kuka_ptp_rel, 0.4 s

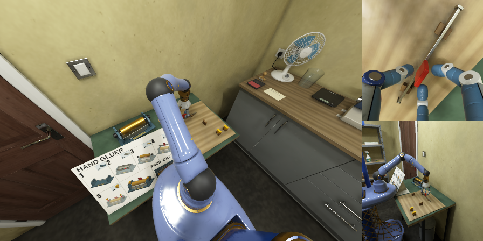R joints -1 52 -45 90 42 56 -56, 514 -243 66, -1 0 -100, 100 -2 -1, 33, tips 0 -24 147, 21 12 146, -21 12 146. Torso joints 579. Base. Camera 5 110 749, 53 -34 -77, -54 -84 0

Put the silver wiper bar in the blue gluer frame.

PTP_REL {A1 0.15, A2 0.19, A3 0.16, A4 -0.06, A5 0.09, A6 -0.16, A7 -0.07}
GRIP(27.6)
SET_thumb({thumb_x 0.0, thumb_y 4.2, thumb_z -0.1})
SET_index({index_x -3.1, index_y -1.7, index_z -0.4})
SET_middle({middle_x 3.3, middle_y -1.7, middle_z -0.4})
